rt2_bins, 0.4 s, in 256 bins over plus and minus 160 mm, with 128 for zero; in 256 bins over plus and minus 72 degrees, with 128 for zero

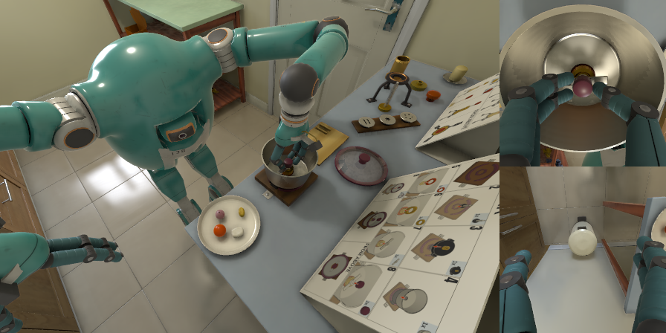R 426 -368 1053, 0 0 -100, 0 100 0, 126, tips 0 -75 146, 12 74 147, -12 74 147. L 459 130 944, 0 -1 -100, -15 -99 1, 23, tips 0 21 145, 12 -19 147, -12 -20 146. Base. Camera 683 -198 1422, -47 40 -79, 69 72 -5

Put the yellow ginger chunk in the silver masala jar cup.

0 128 128 128 128 128 128 0 128 128 128 128 128 128 128 128 128 128 128 128 128 128 128 218 128 129 128 128 129 127 128 133 129 128 128 128
